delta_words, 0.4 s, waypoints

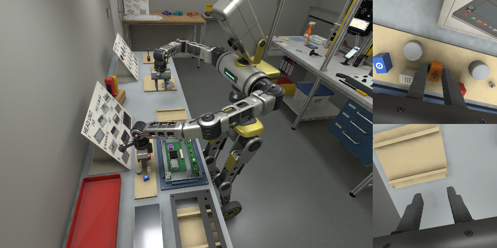R -121 612 1055, 0 100 0, -98 0 -18, 40. L -165 762 607, 0 100 0, -21 0 98, 25. Base. Camera 1645, 3 64 77, 100 -5 0

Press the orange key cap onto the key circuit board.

R right 0 tipaway 0 L down 2 away 1 tipaway 0
